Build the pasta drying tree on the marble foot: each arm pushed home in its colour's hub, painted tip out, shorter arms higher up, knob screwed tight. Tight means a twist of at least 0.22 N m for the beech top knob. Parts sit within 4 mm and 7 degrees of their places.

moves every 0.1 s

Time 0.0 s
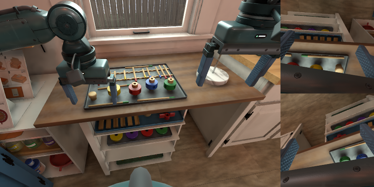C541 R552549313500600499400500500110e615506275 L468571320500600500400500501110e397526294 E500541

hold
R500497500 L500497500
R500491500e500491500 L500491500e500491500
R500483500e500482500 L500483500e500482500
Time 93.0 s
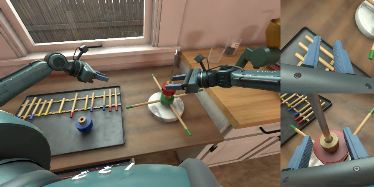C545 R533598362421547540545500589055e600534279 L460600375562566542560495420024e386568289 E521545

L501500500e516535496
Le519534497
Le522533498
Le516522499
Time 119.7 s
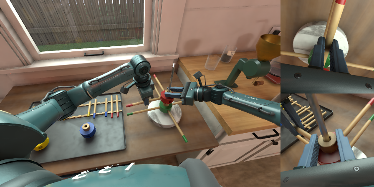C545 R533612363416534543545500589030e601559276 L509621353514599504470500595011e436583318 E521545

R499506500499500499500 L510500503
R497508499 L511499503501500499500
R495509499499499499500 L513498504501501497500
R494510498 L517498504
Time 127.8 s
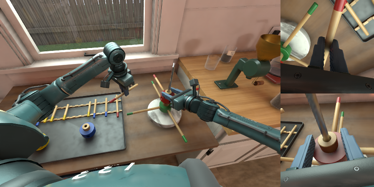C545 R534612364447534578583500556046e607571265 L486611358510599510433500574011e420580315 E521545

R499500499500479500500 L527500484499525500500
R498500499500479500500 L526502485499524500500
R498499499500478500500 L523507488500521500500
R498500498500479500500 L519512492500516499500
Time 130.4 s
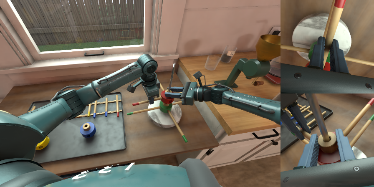C545 R534612363417535543545500589030e600558277 L515621356514599504470500595011e443583320 E521545

hold
L511497502
L510497502
R496507499499499500500 L505499501501501498500
R499504500500499501500 L500500500500500500511
R500502500 L499500499
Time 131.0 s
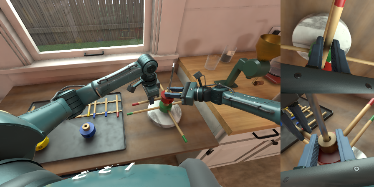C545 R533612363416534542545500589030e600558277 L515621355513599504470500595019e442583320 E521545

R500501500 L499499499
R500500501 L497493499
R500500501500501500500 L494485499500499500500
R500500501500505500500 L490479501500495500500
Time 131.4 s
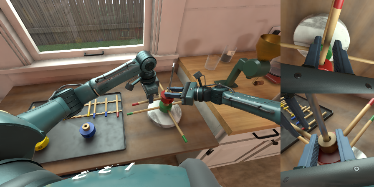C545 R533612363416534543546500589030e600558277 L513616355513599505468500595022e441582320 E521545

R501500501500509500500 L485478503500491500500
R501500502500514500500 L478485506500484500503
R501501502500519500500 L473495509500478500500
R501501502500521500500 L471501510500475500500
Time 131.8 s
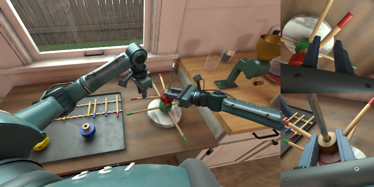C545 R534612363427534559563500578030e605560272 L505611357512599508448500586025e435581320 E521545

R501501502499520500500 L470501510500475500500
R501501501499520500500 L470500510500476500500
R501501501500521500500 L471500510500475500500
R501501501500521500500 L471501510500475500500e483498495
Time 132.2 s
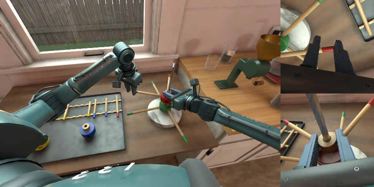C545 R534612364452534581586499551030e607572265 L490611362508599512417500556025e428582317 E521545

R502501501499521500500e485536488 L471501510500476500500e480493497
R502501501499521501500 L470501510500476500500e479490497
R502501501500521501500 L471504509500475500500e482494495
R502501501500521500500 L472513509500475500500
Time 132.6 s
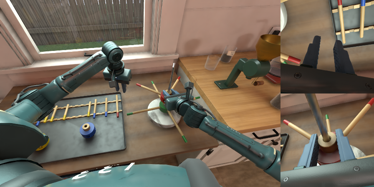C545 R535612364480534592598500521030e599587260 L477613366503599514402500522025e419579315 E521545

R502501501499521500500 L474524509500476500500
R502501500499521501500 L476537508500476500500
R502501500500521500500 L481545507500479500500
R502501500500521500500 L488541504500485500500
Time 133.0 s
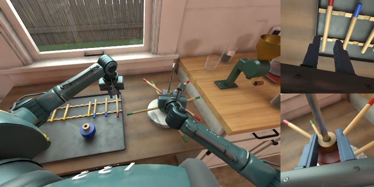C545 R536612364510534594599500489030e587594262 L468629369499599513401500488025e416584310 E521545

R502501500499520500500 L495532501501492500500
R502501500499521501500 L499518500501497500500
R502501499500520501500
R501501499500516500500
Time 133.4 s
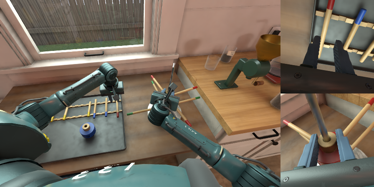C545 R537612364535534587593500463030e572597266 L467636369498599514401500483025e416587308 E521545

R501501500499511500500 L500500500
hold
R500501500
R500501500500500500500
hold
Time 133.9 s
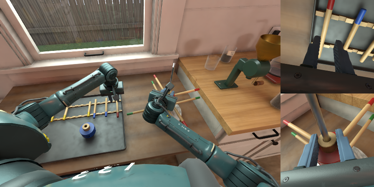C545 R537612364544534583588500453030e567596267 L467636369498599514401500483025e416587307 E521545

hold
R500501500500500501516 L501511500
L503522500
R500500500500500500500 L504528500
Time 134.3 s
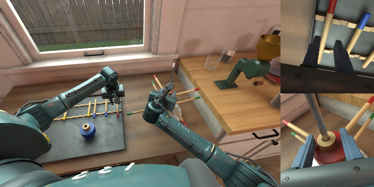C545 R537612364544534583588500453046e567596267 L468642369498599514401500483025e417588307 E521545

L503528501
L502524500
L501518500
L500510500
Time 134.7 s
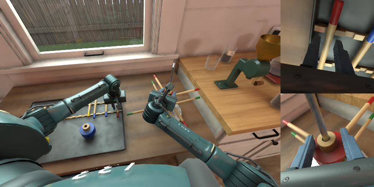C545 R537612364544534583588500453046e567596267 L468652369498599514401500483025e420591305 E521545

L500504500
hold
hold
L500500500500499500475
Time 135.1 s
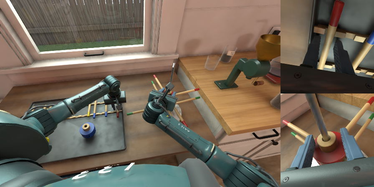C545 R537612364544534583588500453046e567596267 L468652369498599514401500483025e420592305 E521545

hold
hold
hold
hold
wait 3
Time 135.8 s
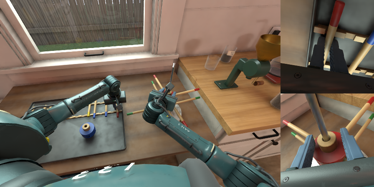C545 R537612364544534583588500453046e567596267 L468652369498599514402500482011e420592305 E521545

R500500501500496500500 L500489500500501500500
R499500501500491500500 L500475500500502500500
R499500500500485500500 L501457500500505500500
R499500500500481500500 L501446500499508500500
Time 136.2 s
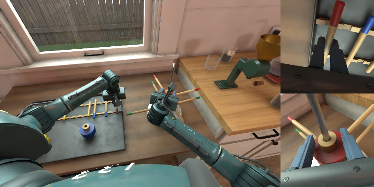C545 R536612364533534588594500465046e573597265 L468642369498599514401500486011e418589307 E521545

R499500501500479500500 L501441499499510500500
R498500501500479500500 L502443498500511500500e493479513
R498499500500479500500 L505452496500514501500
R498499500500479500500 L508465494499517501500
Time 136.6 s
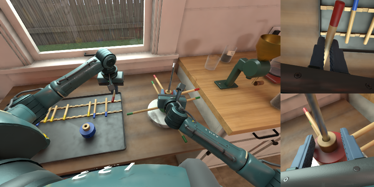C545 R536612364504534594600500496046e588594261 L470617369501599515400500504011e415581312 E521545

R499500500500479500500 L513478491499521500500
R498501500500479500500 L516489488499523500500
R498500500500479500500 L518496485500525500500
R498500500500479500500 L519500485500526500500
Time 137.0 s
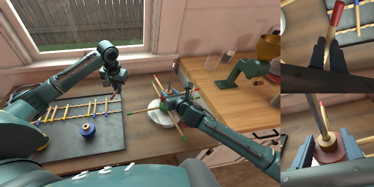C545 R535612364474534590596500527046e600586260 L476611363505599513407500538011e416578313 E521545

R498499500500479500500 L519501484499526500500
R498500499500479500500 L519500485499526499500
R498500499500478500500 L519500485500526499500
R498500499500479500500 L519500484500525500500
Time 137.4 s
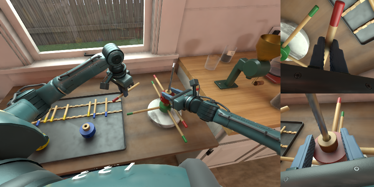C545 R534613364447534577582500557046e607571265 L484611357510599510430500571011e417579314 E521545

R499499499500479500500 L519500484500526500500
R498499498500479500500 L519502485499526500500
R498499499500479500500 L517506487499522500500
R498500498500479500500 L515512491500518500500
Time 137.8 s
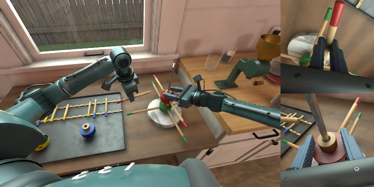C545 R534612363425534557561500579046e605558273 L493612350513599505461500592011e421579316 E521545

R499500498500484500500 L516517498500511500500
R499500498500489500474 L518520503
R499500499499494500500 L516516505
L511512504
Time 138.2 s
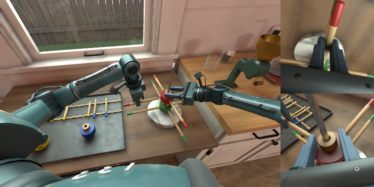C545 R534612363416534543546500589034e600556277 L500619350513599503470501596011e427582316 E521545

L505506502
hold
hold
L500500500
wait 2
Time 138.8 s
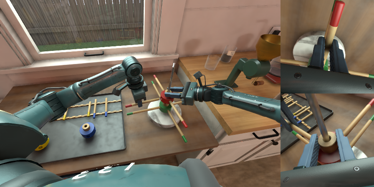C545 R533612363416534542545501589030e600556277 L501621351513599504470500595011e428583316 E521545

L503499502
L506498504500501500500
R500503500 L509499505
R499505500500500499500 L510500504
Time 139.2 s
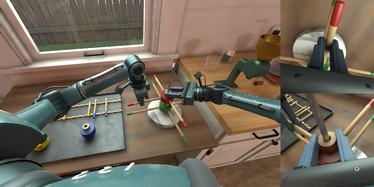C545 R533612363416534543545500589030e600556278 L504621352513599503471501596011e431582318 E521545

R497507500 L512499503501500499500
R495509499499499499500 L512498503501501497500
L516498504
L521498506
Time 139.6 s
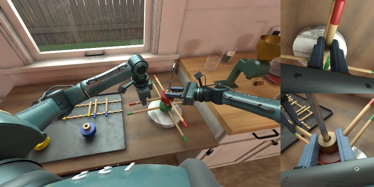C545 R534612363416534543546500589030e600557278 L507620353513599503471500596012e434582319 E521545

R493509498 L523498506502501496500
R492509498 L522498505
L518498504
R492509498498498500500
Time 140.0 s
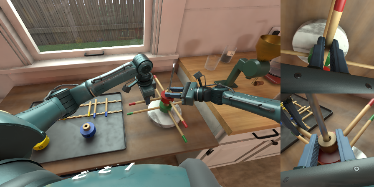C545 R534612363417535543546500589030e600557278 L511620355513599504471500596011e438582320 E521545

hold
hold
R496505499499499500500 L506500501501500497500
R499501500 L501501500500500498510
R500500500500500500500 L500501500500500499507
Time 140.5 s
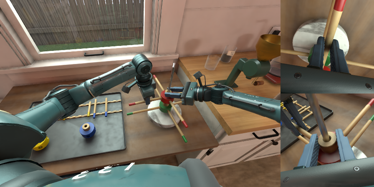C545 R533612363416535542545500589030e600556277 L510620354514599504471500596017e437582319 E521545

hold
hold
L499500500
L495500499
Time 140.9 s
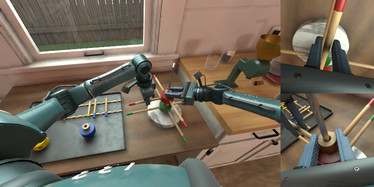C545 R534612363416535543545500589030e600556277 L510621354514599505471500596018e437582319 E521545

L491500497
L488500496
L489501496
L493501498
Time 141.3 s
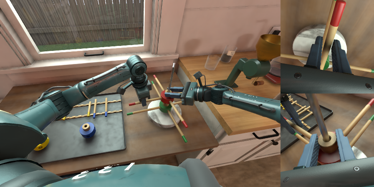C545 R534612363416535543545500589030e600556277 L505621352514599505471500596018e432583318 E521545

hold
hold
L500500500500500500482
hold
hold
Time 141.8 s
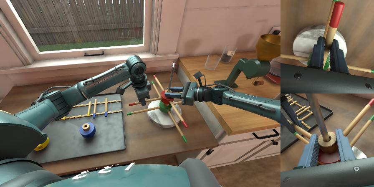C545 R534612363416535543545500589030e600556277 L505621352514599505471500596011e431583318 E521545

hold
L501500501
R498502500 L502500501
R497505500499499500500 L505499501500500499500
R495507499 L507499501501501498500
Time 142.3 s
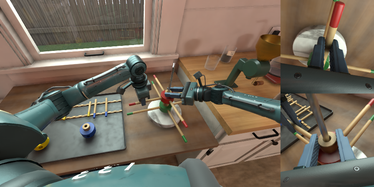C545 R534612363416535543545500589030e600557278 L505621353514599505471500596011e432583318 E521545

R494509499 L509498501501500497500
L512498496501493497500
R494509499498499499500 L514498492501489497500
L511499500501499497500
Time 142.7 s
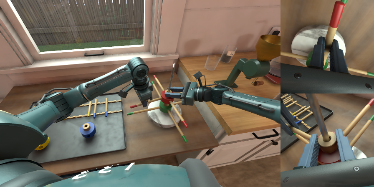C545 R534612363416535543545500589030e600557278 L507620351513599507461499592011e433584318 E521545

L507499511500512497500
L506499517500518497500
L507499516501517497500
L509499505501504497500
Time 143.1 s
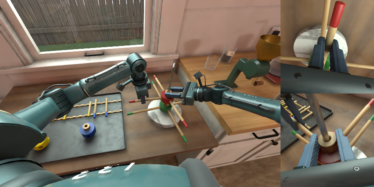C545 R534612363417535543546500589030e600557278 L506621356514599503481500598011e433581319 E521545

L512499493501490497500
L514499487501483497500
L515499489500485496500
L511499499500498496500
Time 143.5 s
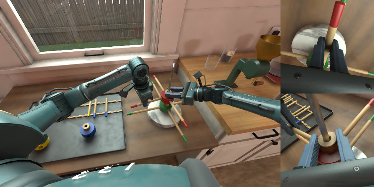C545 R534612363416535542545500589030e600557278 L507621351513599506461499592011e433584318 E521545

L507498511501512497500
L505498517501519497500
L506498516501517497500
L509499505501504497500
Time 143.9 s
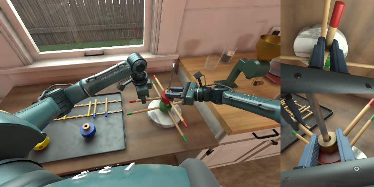C545 R534612363417535543546500589030e600557278 L506620356514599503481500598011e434581319 E521545

L512499493501490497500
L514499487501483497500
L514499489500484497500e503505498
L510499499500498497500
